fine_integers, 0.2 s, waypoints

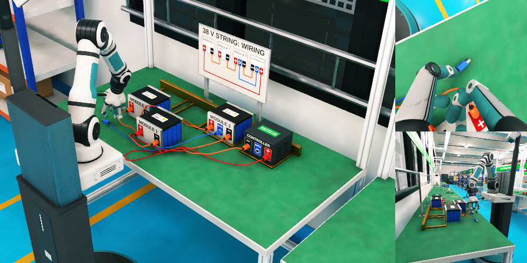R 430 338 71, -6 36 -93, 99 17 0, 35, tips 0 -24 145, -20 6 93, 15 21 147, -15 21 147, -26 -8 108. Base. Camera -841 -1497 1394, 60 59 -54, 71 -71 1
42988,33790,7086,-18232,-21690,-3536,3463,0,-2354,14466,-2013,649,9289,1545,2141,14676,-1517,2112,14654,-2558,-810,10794,0,0,0

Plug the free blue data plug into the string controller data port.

42813,34646,4623,-18007,-21745,-3464,3538,0,-2454,14566,-2024,652,9287,1521,2125,14676,-1508,2166,14648,-2552,-813,10836,-8,-12,1
